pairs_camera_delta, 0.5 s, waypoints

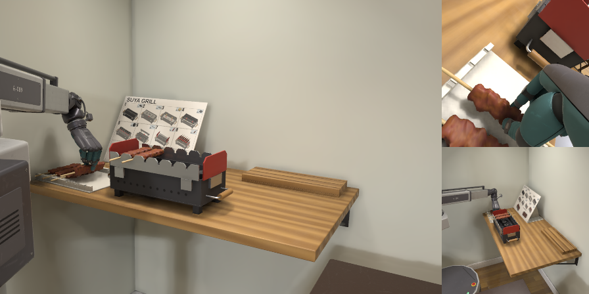R -458 69 1465, -16 95 27, 85 27 -45, 0, tips 16 34 121, 16 59 122, 7 31 73, -8 29 66, -16 31 57. Base. Camera 427, 3 -98 -20

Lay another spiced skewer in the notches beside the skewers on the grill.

position x=+41 y=-90 z=-41 rotation rx=+4.3 ry=-2.2 rz=+6.8 thumb thumb_x=+7 thumb_y=+40 thumb_z=-26 index index_x=+9 index_y=-40 index_z=-23 middle middle_x=+0 middle_y=+1 middle_z=-2 ring ring_x=+0 ring_y=+0 ring_z=-2 little little_x=+1 little_y=+0 little_z=+0 | base forward=+0 left=+0 turn_left=+0.0
